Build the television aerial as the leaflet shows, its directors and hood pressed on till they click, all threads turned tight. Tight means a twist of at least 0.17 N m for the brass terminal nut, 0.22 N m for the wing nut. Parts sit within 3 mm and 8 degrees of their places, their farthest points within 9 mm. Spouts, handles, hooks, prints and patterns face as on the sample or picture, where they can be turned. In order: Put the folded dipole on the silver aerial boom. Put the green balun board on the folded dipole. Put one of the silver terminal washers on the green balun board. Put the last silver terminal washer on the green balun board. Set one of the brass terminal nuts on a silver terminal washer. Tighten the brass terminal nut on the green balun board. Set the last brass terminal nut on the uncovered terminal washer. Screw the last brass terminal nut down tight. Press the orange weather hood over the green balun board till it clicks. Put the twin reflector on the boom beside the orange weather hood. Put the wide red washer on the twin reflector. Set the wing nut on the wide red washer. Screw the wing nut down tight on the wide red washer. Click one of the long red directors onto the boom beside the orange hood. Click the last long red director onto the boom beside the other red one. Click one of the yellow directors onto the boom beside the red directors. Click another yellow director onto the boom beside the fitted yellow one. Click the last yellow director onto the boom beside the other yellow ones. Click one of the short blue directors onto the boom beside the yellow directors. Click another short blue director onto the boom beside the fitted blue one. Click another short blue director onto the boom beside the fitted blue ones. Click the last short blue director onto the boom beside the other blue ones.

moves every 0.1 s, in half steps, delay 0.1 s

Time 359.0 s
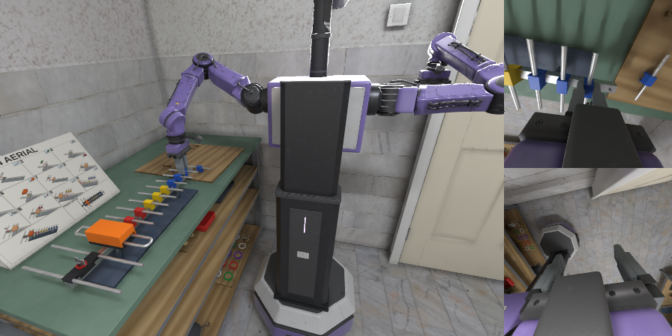C527 R684566512500600500596500472094e685543434 L425613466500600500526500597017e446518537

L500526500
L500530500
L500534500
L496502500500500500500
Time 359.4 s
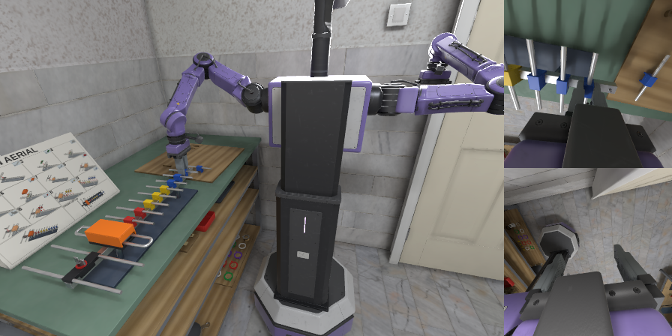C527 R685566512500600500596500472094e685543434 L425613466499600500526500597017e446518537

L498502499
hold
L498502499500500500500
hold
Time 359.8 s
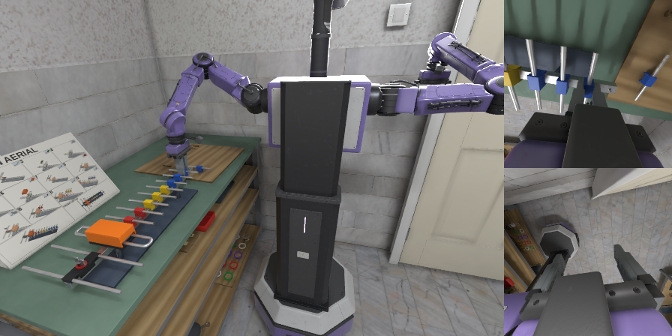C527 R684566512500600500596500472094e685543434 L425613466500600500526500597017e447518537

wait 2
L500500500
L500498500
hold
L500496500
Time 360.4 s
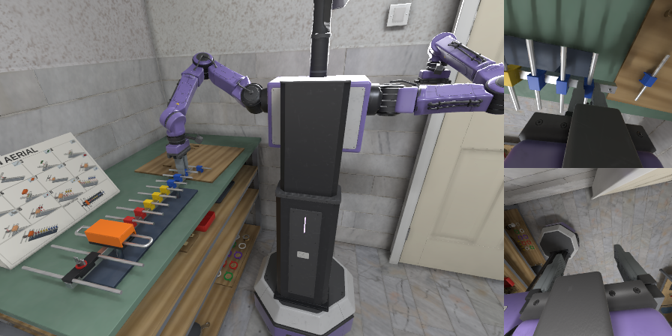C527 R684566512500600500596500472094e685543434 L425613466500600500526500597017e446518537

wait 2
L500498500
L500500500500500500513
hold
L500502500
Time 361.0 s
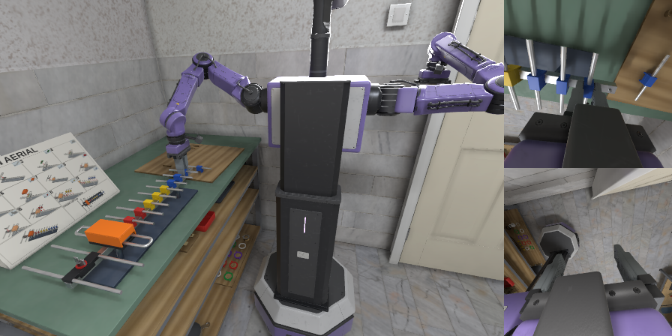C527 R684566512500600500596500472094e685543434 L425613466500600500526500597030e447518537

hold
hold
hold
hold
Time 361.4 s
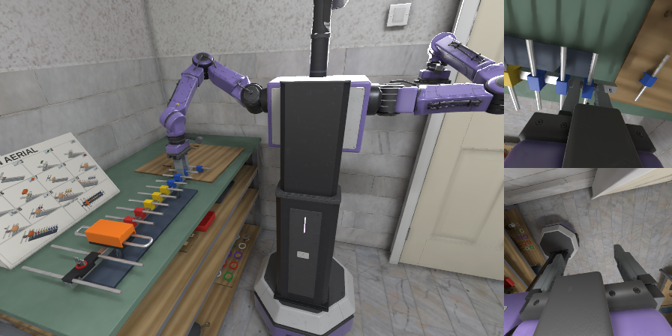C527 R684566512500600500596500472094e685543434 L425613466500600500526500597030e446518537

L502480501
L502462505
L504442521
L508438545
L515466579500504500500
